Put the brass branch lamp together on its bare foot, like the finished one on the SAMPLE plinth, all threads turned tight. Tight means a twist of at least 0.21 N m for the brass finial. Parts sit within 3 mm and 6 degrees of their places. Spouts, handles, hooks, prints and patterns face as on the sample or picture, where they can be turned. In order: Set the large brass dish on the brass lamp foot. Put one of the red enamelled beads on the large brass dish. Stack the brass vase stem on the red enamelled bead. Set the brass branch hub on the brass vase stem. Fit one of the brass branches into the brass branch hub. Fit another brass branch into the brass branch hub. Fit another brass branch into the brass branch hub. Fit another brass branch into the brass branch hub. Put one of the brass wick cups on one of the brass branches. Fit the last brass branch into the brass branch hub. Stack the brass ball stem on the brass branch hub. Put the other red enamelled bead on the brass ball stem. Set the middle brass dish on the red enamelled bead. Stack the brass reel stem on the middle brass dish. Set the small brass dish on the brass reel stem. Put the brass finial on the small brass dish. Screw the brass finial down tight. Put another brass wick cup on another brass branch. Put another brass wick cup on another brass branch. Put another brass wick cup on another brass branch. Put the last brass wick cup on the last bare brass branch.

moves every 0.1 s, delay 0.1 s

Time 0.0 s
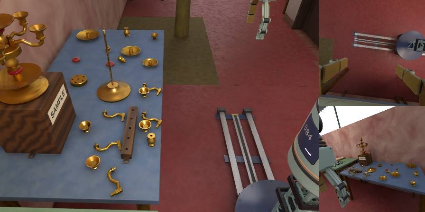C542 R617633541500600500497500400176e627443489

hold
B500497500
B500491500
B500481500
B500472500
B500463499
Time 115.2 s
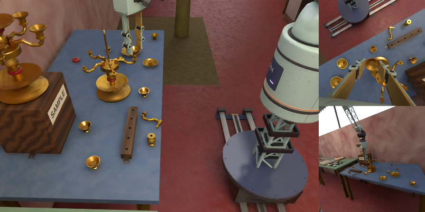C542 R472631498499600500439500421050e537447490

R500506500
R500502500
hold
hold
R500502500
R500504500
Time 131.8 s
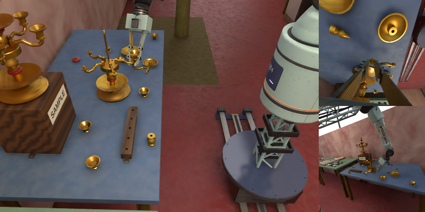C542 R465674539485584448592493462020e524498555

R497479504513514487500
R498480503512514488500
R498482503511514488500
R498482503510515488500
R498482503509515489500
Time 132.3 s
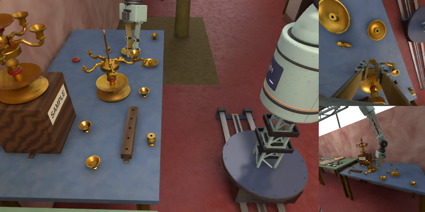C542 R464663541494596472575486435020e524481538

R499482503509515489500
R499483503510516488500
R498483503509516487500
R499482502509517486500
R500480502510519484500
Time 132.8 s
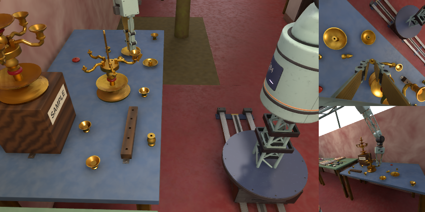C542 R463653543509599488548485414020e523476526

R499479502510521482500
R498478502510523479500
R499479501509524477500
R498480500507525477500
R497483498505523479500
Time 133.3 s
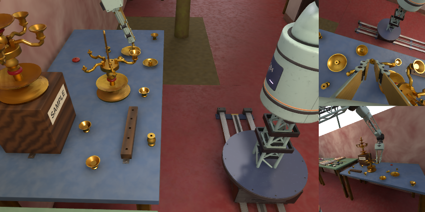C542 R463641543538592494504492400020e515485520

R496488497502518482500
R496493496501512487500
R496498496500507492500
R497500496
R498501498
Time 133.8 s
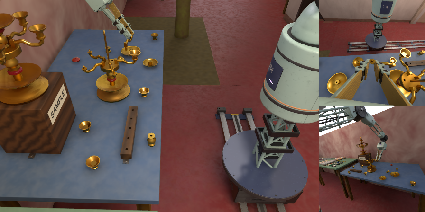C542 R460635541559580485474500403020e506505523

R499500499
R499500500500501500500
R500500500
hold
hold
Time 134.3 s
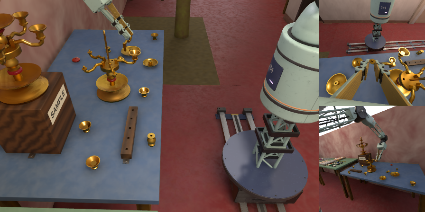C542 R460635541559579484473501404020e505507523

R495500496
R490501491
R484502485
R480502481
R479502480500500501500
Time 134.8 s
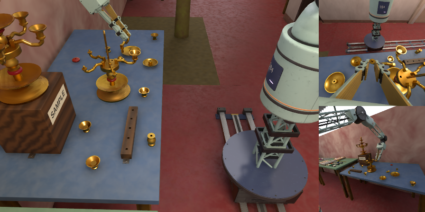C542 R456635537559579484473501404020e503510520

R481503481
R485502486500501502500
R490503490499502503500
R495504494
R497507497500501502500
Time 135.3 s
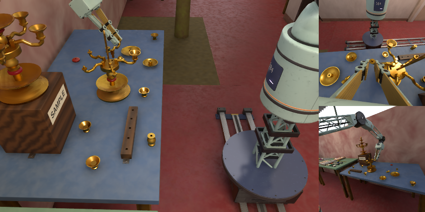C542 R446637528558580484472501404020e500516515

R498508499
R500508500
R500509500
R500510500
R500508500
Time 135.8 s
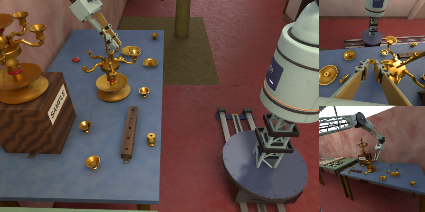C542 R446641527556581484471500404020e499518515

R500506500
hold
hold
R500500501
hold
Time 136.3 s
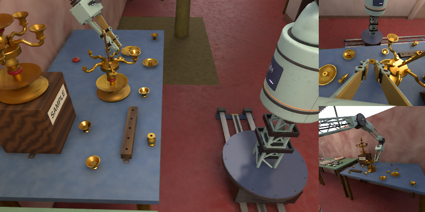C542 R446644527556581484472500404020e499519515

hold
hold
R500500500500500500517
hold
hold
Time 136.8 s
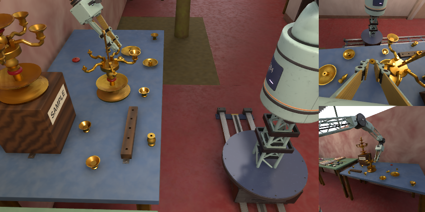C542 R446644527556581483472500404021e499520515

hold
hold
hold
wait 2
R496495501
R493489502
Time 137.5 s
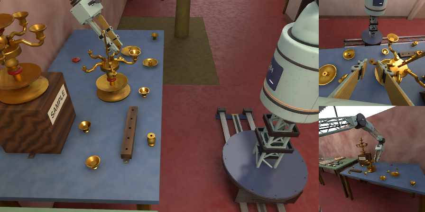C542 R446644527556581483472500404038e499520515

R493485501500498501500
R496483500500495503500
R503482495500491506500
R510482490499486509500
R515483485498482511500
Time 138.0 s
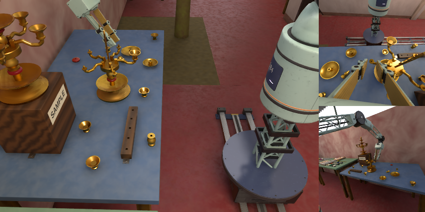C542 R444637527553584487479498402038e501512512

R518484482498481512500
R519484479497480512500
R521484474496477513500
R522486468494474513500
R524488460493472512503
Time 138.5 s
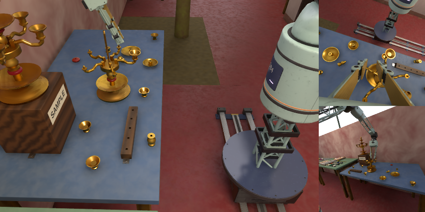C542 R454629516536593499518492402038e515476500

R522492455492471511500
R521497450491470510506
R520501447490469509500
R519506444489469507503
R518511444489469506500
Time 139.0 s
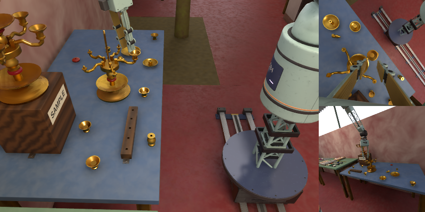C542 R466626491514599500571490431044e531452485

R517515445488469504503
R516518446488470503500
R515520447487471502500
R515523447487471501500
R515525447487471500500
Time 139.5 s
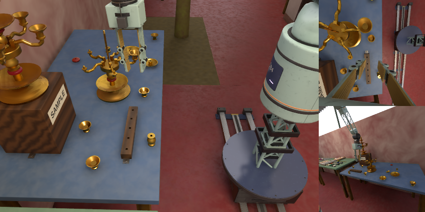C542 R476634460508599488598490485050e533451472

R516527447486471499500
R516529447485471499503
R515532448484472498500
R516533449484473497500
R513533455485476497500
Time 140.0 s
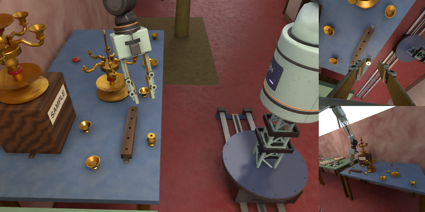C542 R486649432520594474590492543053e522464460

R511530463487480497500
R508526474490486497500
R505522483492492498500
R502516491495496499500
R499510496
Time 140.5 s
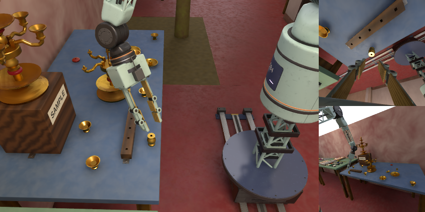C542 R492664414536588467570498572053e511483450

R499505499
R500502500
hold
hold
R499500500
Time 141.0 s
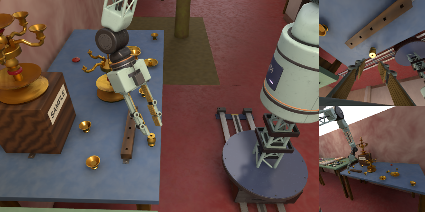C542 R492667413536587466569500572053e509486450

hold
hold
hold
R500508500
R500516500
